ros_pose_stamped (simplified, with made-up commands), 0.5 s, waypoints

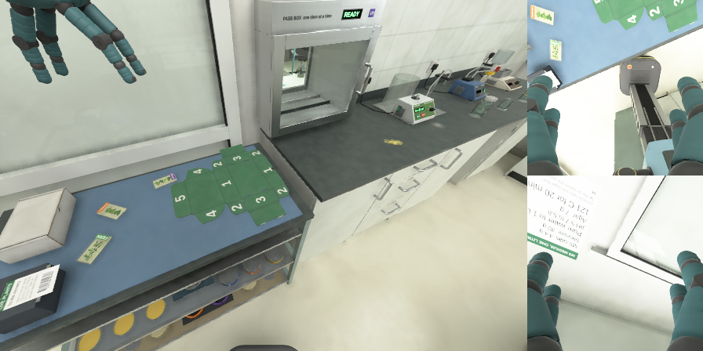R 503 -245 1641, 88 44 16, -33 83 -45, 112, tips 19 -66 131, 19 66 131, -19 66 131, -19 -66 131. L 477 277 1426, 0 0 -100, 0 -100 0, 112, tips 19 66 131, 19 -66 131, -19 -66 131, -19 66 131. Base. Head 0 45. Camera 135 -1 1527, 71 0 -71, 0 -100 0
right_pose: {position: {x: 0.5031, y: -0.2446, z: 1.6410}, orientation: {x: -0.291, y: 0.581, z: -0.002, w: 0.760}}
right_gripper: {position: 0.1117}
right_thumb: {thumb_x: 0.0186, thumb_y: -0.0660, thumb_z: 0.1311}
right_index: {index_x: 0.0186, index_y: 0.0658, index_z: 0.1312}
right_middle: {middle_x: -0.0186, middle_y: 0.0658, middle_z: 0.1312}
right_ring: {ring_x: -0.0186, ring_y: -0.0659, ring_z: 0.1311}
left_pose: {position: {x: 0.4767, y: 0.2772, z: 1.4258}, orientation: {x: 1.000, y: 0.000, z: -0.001, w: 0.000}}
left_gripper: {position: 0.1117}
left_thumb: {thumb_x: 0.0186, thumb_y: 0.0661, thumb_z: 0.1310}
left_index: {index_x: 0.0186, index_y: -0.0661, index_z: 0.1310}
left_middle: {middle_x: -0.0186, middle_y: -0.0661, middle_z: 0.1310}
left_ring: {ring_x: -0.0186, ring_y: 0.0661, ring_z: 0.1310}
base: {forward: 0.0000, left: 0.0000, turn_left: 0.000}
head: {pan: 0.000, tilt: 0.784}

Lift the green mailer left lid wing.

right_pose: {position: {x: 0.4983, y: -0.2537, z: 1.3364}, orientation: {x: -0.216, y: 0.909, z: 0.057, w: 0.353}}
right_thumb: {thumb_x: 0.0186, thumb_y: -0.0658, thumb_z: 0.1312}
right_index: {index_x: 0.0186, index_y: 0.0657, index_z: 0.1312}
right_middle: {middle_x: -0.0186, middle_y: 0.0657, middle_z: 0.1312}
right_ring: {ring_x: -0.0186, ring_y: -0.0657, ring_z: 0.1312}
left_pose: {position: {x: 0.4775, y: 0.2769, z: 1.4256}, orientation: {x: 1.000, y: 0.000, z: -0.001, w: 0.000}}
head: {pan: 0.000, tilt: 0.783}
